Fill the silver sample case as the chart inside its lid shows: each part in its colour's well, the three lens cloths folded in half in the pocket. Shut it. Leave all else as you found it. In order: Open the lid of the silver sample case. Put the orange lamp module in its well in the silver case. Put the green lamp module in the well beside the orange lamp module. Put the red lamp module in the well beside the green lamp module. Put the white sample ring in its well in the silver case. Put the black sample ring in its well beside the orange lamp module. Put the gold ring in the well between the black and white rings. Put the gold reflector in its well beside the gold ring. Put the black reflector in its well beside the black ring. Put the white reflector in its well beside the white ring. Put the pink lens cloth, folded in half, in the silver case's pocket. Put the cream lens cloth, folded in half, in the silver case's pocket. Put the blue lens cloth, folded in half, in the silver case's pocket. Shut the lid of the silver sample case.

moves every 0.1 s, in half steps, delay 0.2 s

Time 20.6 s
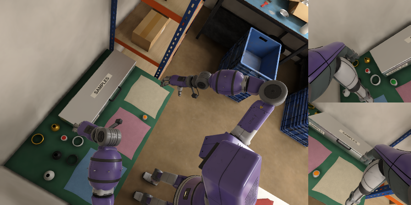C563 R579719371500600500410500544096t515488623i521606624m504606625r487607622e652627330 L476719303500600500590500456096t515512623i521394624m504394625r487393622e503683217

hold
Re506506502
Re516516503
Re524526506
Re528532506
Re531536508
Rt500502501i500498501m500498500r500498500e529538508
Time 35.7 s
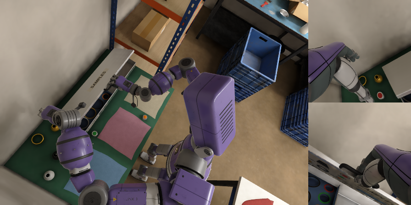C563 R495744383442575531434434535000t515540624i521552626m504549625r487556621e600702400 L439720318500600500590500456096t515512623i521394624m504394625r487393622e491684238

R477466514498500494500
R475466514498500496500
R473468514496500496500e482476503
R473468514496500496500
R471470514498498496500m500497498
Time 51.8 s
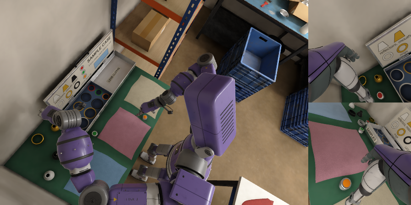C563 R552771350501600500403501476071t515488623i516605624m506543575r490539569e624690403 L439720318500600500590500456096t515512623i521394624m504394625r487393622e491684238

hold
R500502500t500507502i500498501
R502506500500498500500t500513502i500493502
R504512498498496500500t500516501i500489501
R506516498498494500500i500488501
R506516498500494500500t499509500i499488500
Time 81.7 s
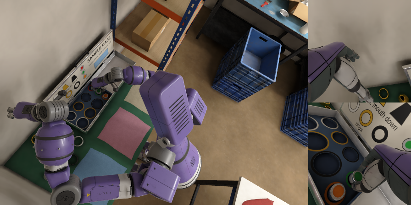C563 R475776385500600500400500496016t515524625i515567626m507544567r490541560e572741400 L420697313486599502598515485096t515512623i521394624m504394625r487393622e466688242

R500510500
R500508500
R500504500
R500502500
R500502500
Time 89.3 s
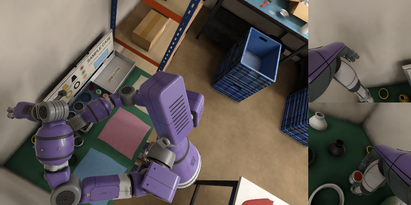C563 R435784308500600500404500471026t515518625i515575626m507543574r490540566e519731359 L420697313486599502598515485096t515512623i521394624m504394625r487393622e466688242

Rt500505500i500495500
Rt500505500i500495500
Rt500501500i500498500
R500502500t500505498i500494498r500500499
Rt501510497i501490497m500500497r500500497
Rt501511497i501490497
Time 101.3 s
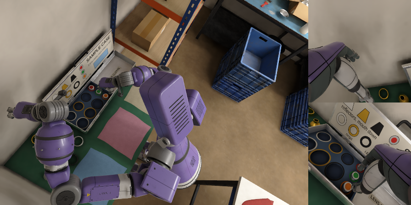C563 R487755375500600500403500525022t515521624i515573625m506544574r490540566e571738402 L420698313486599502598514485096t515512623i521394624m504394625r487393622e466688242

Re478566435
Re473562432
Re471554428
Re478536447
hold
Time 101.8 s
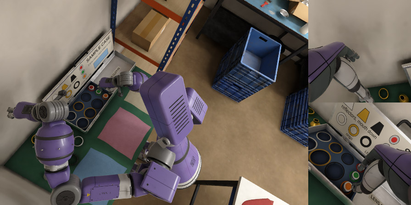C563 R487755375500600500403500525022t515521624i515573625m506544574r490540566e567753388 L420698313486599502598515485096t515512623i521394624m504394625r487393622e466688242

hold
hold
B500498500
B499494500
B498487500
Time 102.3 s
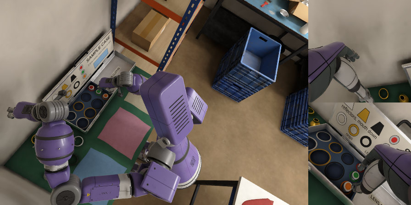C563 R487755375500600500403500525022t515521624i515573625m506544574r490540566e564757382 L420697313486599502598515485096t515512623i521394624m504394625r487393622e466688242

B497480500
B496474500
B496470500
B495467500
B495466501
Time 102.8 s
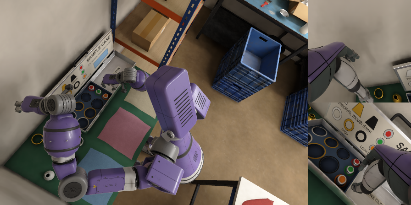C563 R494755384500600500403500525022t515521624i515573625m506544574r490540566e570757391 L427697322486599503598514484096t515512623i521394624m504394625r487393622e473688252

B495466501
B495467500
B496471500
B497476500
B497481500
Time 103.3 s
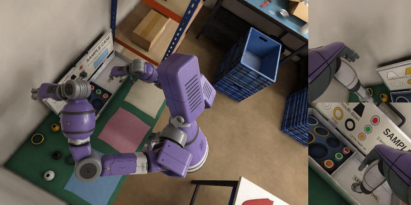C563 R504755399500600500403500525022t515521624i515573625m506544574r490540566e580757406 L437697337486599502598515485096t515512623i521394624m504394625r487393622e483688266

B498488500
B499494500
hold
hold
hold
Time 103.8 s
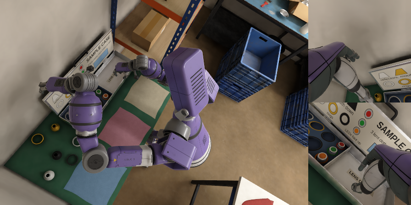C563 R507755404500600500403500525022t515521624i515573625m506544574r490540566e584757411 L441697342486599502598515485096t515512623i521394624m504394625r487393622e486688271

hold
hold
hold
Li499500500m500513500r500505501
Li496500500m500539491r500528499
Li495500500m501556468r501560478
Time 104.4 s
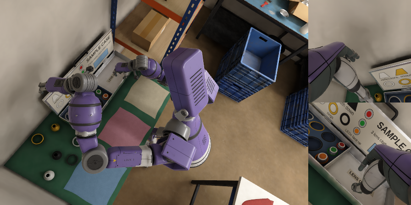C563 R507755404500600500403500525022t515521624i515573625m506544574r490540566e584757411 L440697342486599502598515485096t515512623i521394624m504394625r487393622e486688271

Li495500500m502546454r502559452
Lm502523460r504534447
Lm501506479r502508470
Lr500501491
Lr500500496
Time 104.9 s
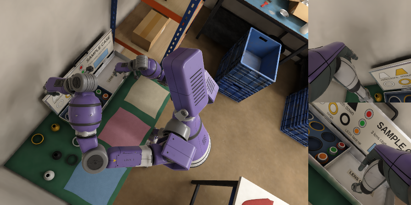C563 R507755404500600500403500525022t515521624i515573625m506544574r490540566e584757411 L440697342486599502598515485072t515512623i515395624m506456578r490460572e486688271

Lm500500499
hold
Lt500498501i500506502
L502508496t500493502i500510502
L503518488500502498500t500488501
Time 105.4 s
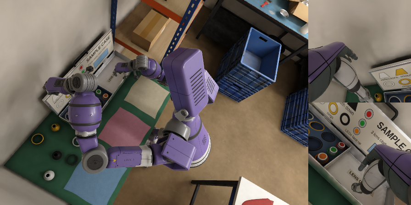C563 R507755404500600500403500525022t515521624i515573625m506544574r490540566e584757411 L440697342486599502598515485072t515512623i515395624m506456574r490460566e486688271

L507532478500506498500t500487501i500505500
L508544471500508496500i500503500
L512556465498508496500i500504500
L512560463498508496500t500505499i500503500
L511560461498510494500t500491501i501518500m500500498r500500498
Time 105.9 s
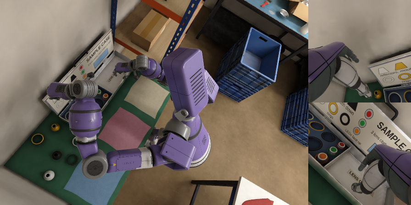C563 R507755404500600500403500525022t515521624i515573625m506544574r490540566e584757411 L442705337488599503597513480051t515497626i515406626m506456574r490460566e487694262

L513560461500510494500t500499500i500501500m500501500r500500501
L513560461500510496500t500487500i500510500m500500499r500500499
L513562459498510496500t500504498i500492499m500500501r500500501
L511562461498508494500t500504499
L511560461500508494500
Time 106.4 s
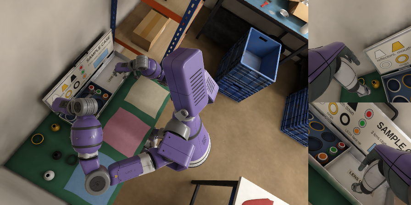C563 R507755404500600500403500525022t515521624i515573625m506544574r490540566e584757411 L446722326491600502595509472039t515491625i515417626m506457573r490460565e493702247

L511562461500510496500i500497500
L513560461498510496500
L513560461498510494500
L512560463500508494500
L512562463500508496500
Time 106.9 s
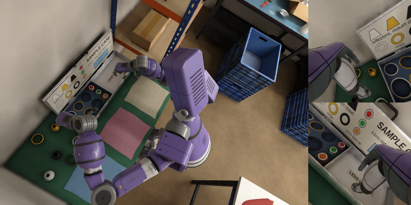C563 R507755404500600500403500525022t515521624i515573625m506544574r490540566e584757411 L449738316496600501593504463049t515497624i515409625m506456574r490460566e500706235

L512562465500508496500
L512566469498508496500
L510570475
L507570484500504498500
L507572489
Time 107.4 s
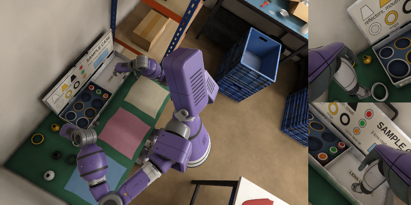C563 R507755404500600500403500525022t515521624i515573625m506544574r490540566e584757411 L453756306500600500590500457049t515497624i515409625m506456574r490460566e507708227

L508568493
L506566496
L504550496
L504534498
L502520498
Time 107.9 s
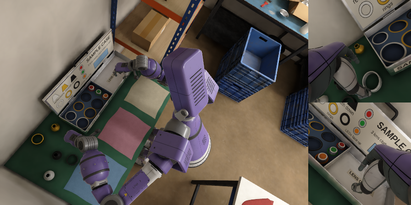C563 R507755404500600500403500525022t515521624i515573625m506544574r490540566e584757411 L454774304501600500590499455049t515497624i515409625m506456574r490460566e509712226

hold
L500500500
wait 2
L500502500
L500506500
L500514500
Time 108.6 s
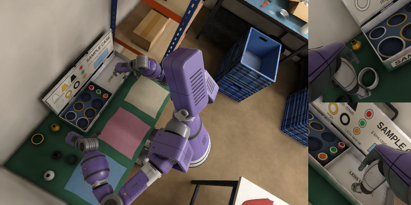C563 R507755404500600500403500525022t515521624i515573625m506544574r490540566e584757411 L455777304500600500590500455049t515497624i515409625m506456574r490460566e509713226

L500518502
L500522502
L500522502500500502500
L500522500
L498520500
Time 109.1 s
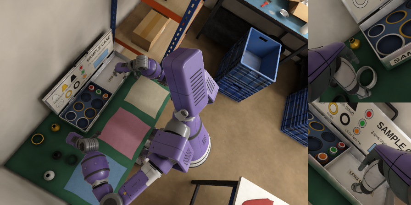C563 R507755404500600500403500525022t515521624i515573625m506544574r490540566e584757411 L455781304500600500590500455049t515497624i515409625m506456574r490460566e509715227

L500516500
L500512502
hold
hold
hold
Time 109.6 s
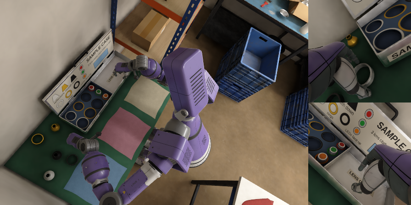C563 R507755404500600500403500525022t515521624i515573625m506544574r490540566e584757411 L455786304500600500590500456049t515497624i515409625m506456574r490460566e509717228

Lt500496500i500505500
Lt500495500
Li500505500
Lt500496500i500505500
Lt500496500i500505500
Lt500496500i500505500
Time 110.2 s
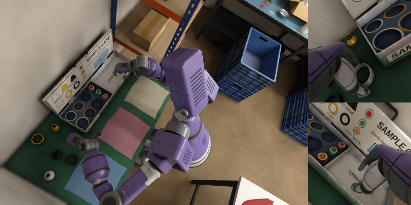C563 R507755404500600500403500525022t515521624i515573625m506544574r490540566e584757411 L455786304500600500590500456042t515493624i515415625m506456574r490460566e509717228

Lt500496500i500505500
Lt500499500i500502500
Lt500495500i500506500m500500499r500500499
Lt501490499i501510499m500500497r500500497
hold
Lt501489499i501510499m500500497r500500497
Lt500489499i500510499m500500497r500500497
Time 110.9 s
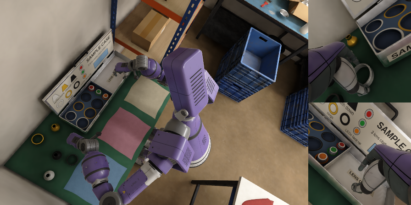C563 R507755404500600500403500525022t515521624i515573625m506544574r490540566e584757411 L455786304500600500590500456036t515489624i516420625m506456572r490460563e509717228

Lm500500497
Lm500500497r500500497
hold
Lm500500497r500499497
L500498500
L500490500500502500500m500500497r500499498
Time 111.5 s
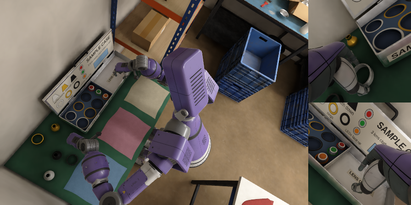C563 R507755404500600500403500525022t515521624i515573625m506544574r490540566e584757411 L455786304500600500590500456036t515489624i515420625m506456567r490460559e509717228

L500478498500504500500
L500464498500508500500
L500454500500510500500m500499498r500499499
L500448500500512500500
L500448502500512498500
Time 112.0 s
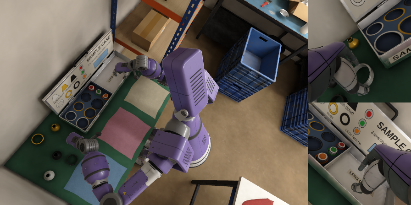C563 R507755404500600500403500525022t515521624i515573625m506544574r490540566e584757411 L455782304500600500588500453036t515489624i515420625m506456564r490459557e509715227

L501448508500514498500
L503456518500518500500e492482505
L504472536500524500500
L505486548500526500500
L506498554500526498500
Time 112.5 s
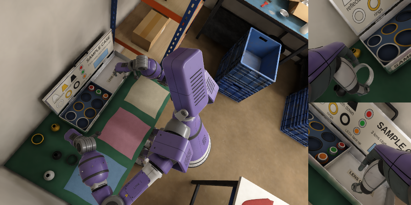C563 R507755404500600500403500525022t515521624i515573625m506544574r490540566e584757411 L455768306500600500581500442037t515489624i515420625m506455562r490458556e509710225

L508500556502524500500
L508500554502524500500
L508500556500526500500
L506502554500524500500
L505508550500522500500
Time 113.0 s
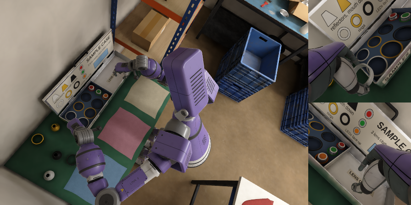C563 R507755404500600500403500525022t515521624i515573625m506544574r490540566e584757411 L457766321500600500563500423037t515489624i515420625m506455562r490458556e502713235

L504522534500516500500
L503532520500510500500t499489499i502511499r500499500
L503530508
L500520502
hold
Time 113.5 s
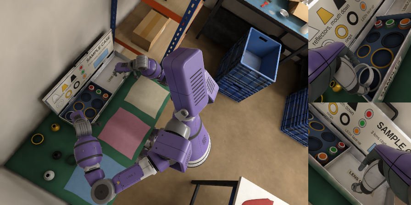C563 R507755404500600500403500525022t515521624i515573625m506544574r490540566e584757411 L458772331500600500551499414036t515489624i515420625m506455562r490457556e499717241

hold
hold
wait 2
L500502500t502490500i500511499
hold
L500506500
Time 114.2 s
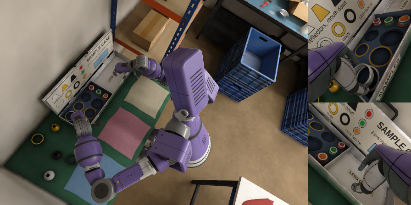C563 R507755404500600500403500525022t515521624i515573625m506544574r490540566e584757411 L458773331500600500551500414036t514489624i516420625m506455562r490457556e499717241

L502508502
L502510502
L502508502
L500510500
L500510500500500502500
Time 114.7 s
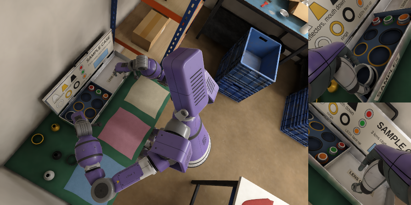C563 R507755404500600500403500525022t515521624i515573625m506544574r490540566e584757411 L458775331500600500551500414037t515490625i515420625m506455562r490457556e499718242

L500510500
L500508500
L500510500
L500510500
L500506500
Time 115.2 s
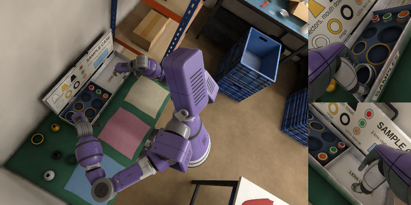C563 R507755404500600500403500525022t515521624i515573625m506544574r490540566e584757411 L458778331500600500551500414037t515490625i515420625m506455562r490457556e499719242

L500504500
hold
hold
L500500500
hold
hold
Lt500488499i501510499
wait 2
Lt500494500i500505500
Lt501500500i499500500
Lt500501500i500499500
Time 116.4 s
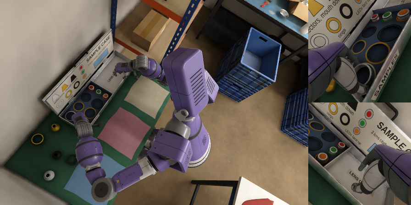C563 R507755404500600500403500525022t515521624i515573625m506544574r490540566e584757411 L458779331499600500551500414037t515489624i515420625m506455562r490457556e499720242

Lt500502500i500499500
Lt500502500i501498500
Lt500503500i500497500
Lt500503500i500496500
Lt500501500
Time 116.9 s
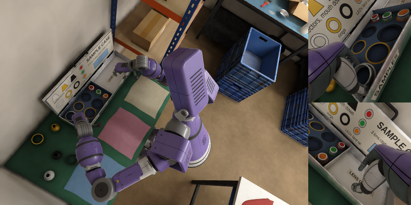C563 R507755404500600500403500525022t515521624i515573625m506544574r490540566e584757411 L458779331499600500551500414041t515492625i515418626m506455562r490457556e499720242

Li500499500
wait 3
L500490500
L500478500
L500462500i500499500m500500501r500501501
L500452496m500501506r500502505
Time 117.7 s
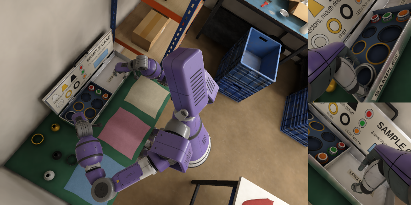C563 R507755404500600500403500525022t515521624i515573625m506544574r490540566e584757411 L458777331499600500551500414043t515493625i515415626m506455562r490457556e499719242

L497452482500492500500m500500507r500501505
L496464466500482498500i500499500m500500506r500501505
L493478452502476500500m500500506r500501505
L492492442500472500500m500501505r500501504
L494502442500472498500r500501503
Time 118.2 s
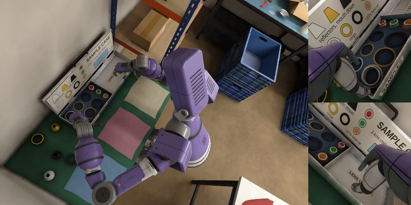C563 R507755404500600500403500525022t515521624i515573625m506544574r490540566e584757411 L457766326500600500558500419044t515493625i515414626m506456569r490459562e500715238

L492502442500472500500
L492502440500472500500r500500501
L492500440500470500500
L494502442500470500500
L492502442500472500500
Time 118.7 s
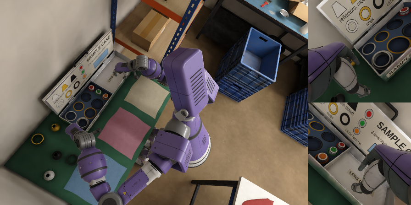C563 R507755404500600500403500525022t515521624i515573625m506544574r490540566e584757411 L455766310500600501577501437043t515493625i515414626m506457574r490460566e507711228

L492502442500472498500
L492502442500470500500
L492504442498470500500
L492506440498472500500
L492514444500480500500
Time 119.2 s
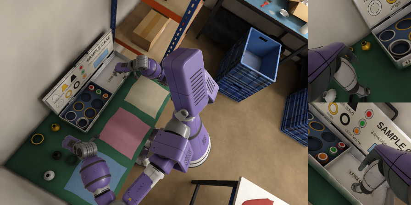C563 R507755404500600500403500525022t515521624i515573625m506544574r490540566e584757411 L453767293500600500593500463043t515494625i515414626m506457574r490460566e515706220

L495528448500486500500
L495538454500492500500
L496540464
L496534474
L497522484
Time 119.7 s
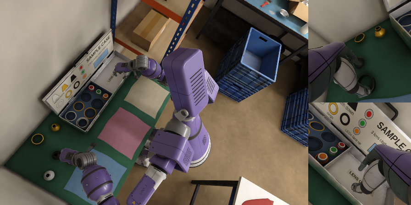C563 R507755404500600500403500525022t515521624i515573625m506544574r490540566e584757411 L452775280500600501597500474043t515494625i515414626m506457574r490460566e519704216

L497512492
L500504498
hold
hold
L500504500t500504500i500496500
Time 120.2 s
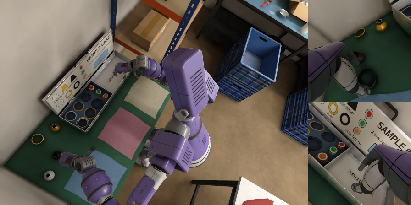C563 R507755404500600500403500525022t515521624i515573625m506544574r490540566e584757411 L451778278500600501597500474043t515494625i515414626m506457574r490460566e519704216

L498508500
L498514498t500503500
L500518498
L500520498498498500500
L500522500
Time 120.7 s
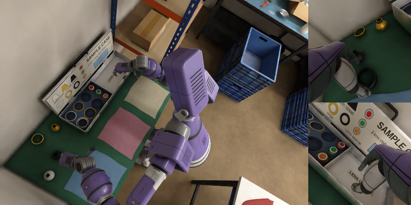C563 R507755404500600500403500525022t515521624i515573625m506544574r490540566e584757411 L451780278500600501597500474049t515497625i515410626m506457574r490460566e519705216

L500520500
L500520500
L500514500
L500510500
hold
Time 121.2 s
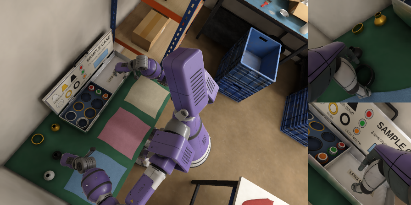C563 R507755404500600500403500525022t515521624i515573625m506544574r490540566e584757411 L451785278500600500597500475049t515497625i515410626m506457574r490460566e518707217

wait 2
Lt500496500i500504500
hold
Li500504500
Lt500496500i500504500
Li500504500
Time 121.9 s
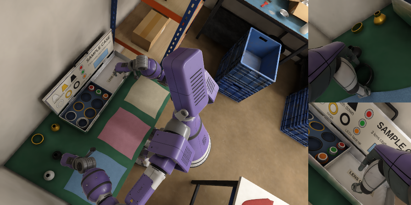C563 R507755404500600500403500525022t515521624i515573625m506544574r490540566e584757411 L451786278500600500597500475045t515494625i515413626m506457574r490460566e518707217

Lt500497500i500504500
Lt500497500i500504500
Lt500497500i500505500
Lt500501500i500501500
Lt500496500i500504500r500500499
Lt501491499i501508499m500500497r500500497
Lt501490499i501509499
Lt501489499i501511499m500500497r500500497
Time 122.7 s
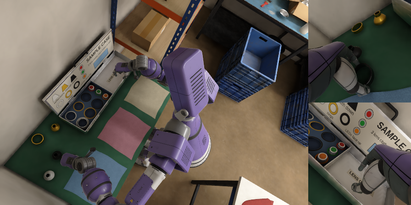C563 R507755404500600500403500525022t515521624i515573625m506544574r490540566e584757411 L451786278500600500597500475038t515491625i515419626m506457574r490460566e518707217

Lt500489499m500500497r500500497
Lm500500497
Lm500500497r500500497
hold
Lm500500497r500499497
